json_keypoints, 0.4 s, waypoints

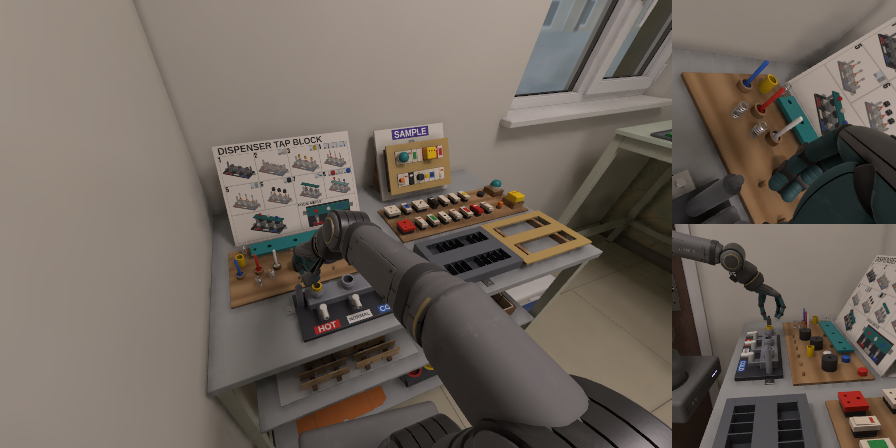R 406 128 98, 1 -1 -100, 86 51 0, 28, tips 13 18 105, 18 58 105, 3 60 106. Camera 23 142 539, 77 -15 -62, -20 -98 0
{"arm": {"points": [405.4, 128.5, 218.2, 385.4, 115.7, 98.1, 426.9, 140.0, 98.2], "thumb": [12.5, 18.1, 104.9], "index": [17.9, 57.9, 105.3], "middle": [3.3, 59.8, 105.9]}}

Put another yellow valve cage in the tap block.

{"arm": {"points": [510.9, 252.4, 216.2, 487.0, 239.4, 96.2, 534.8, 265.8, 96.2], "thumb": [12.6, 15.4, 104.9], "index": [17.9, 61.9, 105.3], "middle": [3.3, 63.2, 105.9]}}
